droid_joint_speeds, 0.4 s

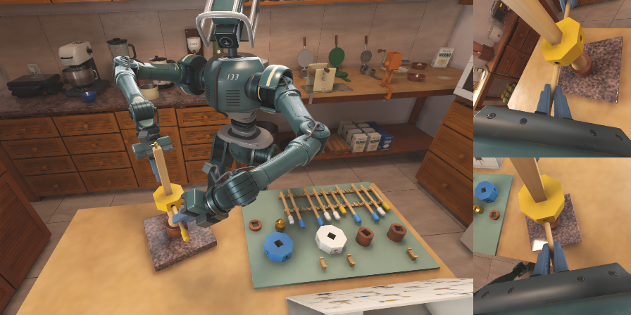R joints 107 12 -109 81 -73 50 5, 540 66 176, 23 40 -88, 87 -50 0, 9. L joints 80 46 -76 60 -55 65 -128, 634 236 175, 29 -73 -62, -62 35 -70, 9. Torso joints 438. Base. Camera 905 604 655, -68 -47 -56, -55 83 -3

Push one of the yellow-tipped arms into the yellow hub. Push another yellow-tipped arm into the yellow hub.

[-0.04, -0.10, 0.02, -0.14, 0.02, 0.03, -0.04, 1.00, -0.01, 0.03, -0.01, 0.12, -0.03, -0.06, 0.08, 1.00, 0.000, 0.000, 0.000, 0.000]
